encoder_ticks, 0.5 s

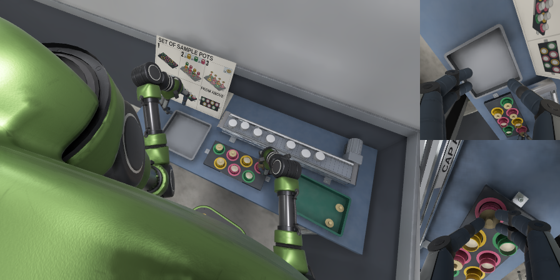R joints -25 -6 96 18 -49 153, 450 -12 54, 5 5 -100, -70 -71 -7, 15, tips 0 -17 144, 12 16 145, -12 15 146. L joints 41 1 115 36 -96 125, 426 431 202, 0 0 -100, 91 -42 0, 53, tips 0 35 145, 12 -34 147, -12 -35 146. Torso joints 824. Base. Camera 83 35 928, 36 23 -91, 55 -84 0
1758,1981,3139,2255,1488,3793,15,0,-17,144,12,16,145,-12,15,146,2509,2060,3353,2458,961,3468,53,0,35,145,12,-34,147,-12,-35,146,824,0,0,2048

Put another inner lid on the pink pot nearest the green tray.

1758,1980,3160,2250,1470,3801,51,0,-34,145,12,33,146,-12,33,147,2509,2060,3353,2458,961,3468,53,0,36,145,12,-35,147,-12,-36,146,824,0,0,2048
